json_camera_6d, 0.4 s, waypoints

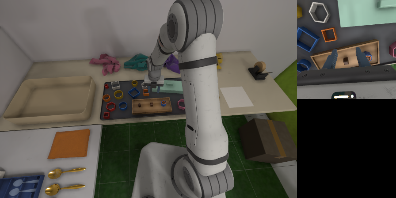R 33 -53 840, 0 56 83, 100 6 -5, 48. Camera 1559, 0 -56 -83
{"arm": {"position": [0.033, -0.053, 0.840], "rotation": [0.079, -0.828, 0.556, 0.997, 0.064, -0.047], "gripper": 0.048}}

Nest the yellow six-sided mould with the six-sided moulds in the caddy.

{"arm": {"position": [-0.086, -0.137, 0.910], "rotation": [0.338, -0.783, 0.522, 0.941, 0.279, -0.191], "gripper": 0.048}}
